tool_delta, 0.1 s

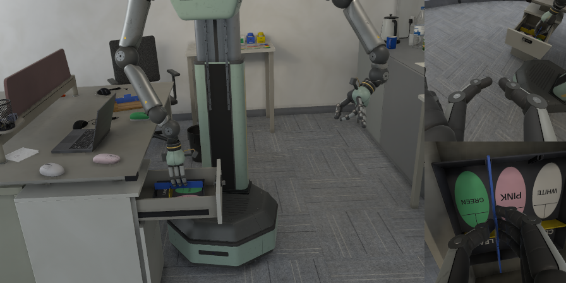R -190 848 1658, 8 99 -12, -5 -11 -99, 0, tips 0 -8 144, 23 7 147, 0 7 147, -23 7 146. L 464 586 1624, -72 57 -39, -47 0 88, 10, tips 0 15 145, 23 -102 129, 0 -12 147, -23 -101 131. Base. Camera 912, -2 38 93, 100 6 0

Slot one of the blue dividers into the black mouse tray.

R500500506500500500500t500522487i500485493m500484492r500488494 L500500500500500500501t500500500i500500500m500500500r500498498 B500500500
